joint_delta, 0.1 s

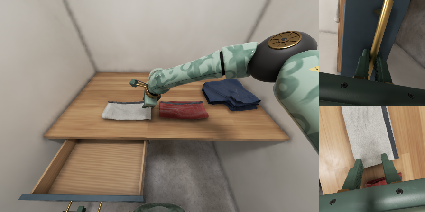R joints 115 4 -122 84 102 -40 -1, 571 78 935, 35 38 -86, 93 0 38, 36. L joints -5 59 -93 103 -53 -114 84, 161 317 718, 97 1 -25, -25 0 -97, 12. Torso joints 289. Base. Head 0 46. Camera 167 0 1325, 70 0 -72, 0 -100 0

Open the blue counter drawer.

R500500500500500500500500 L499501500501500499500534 B500500500
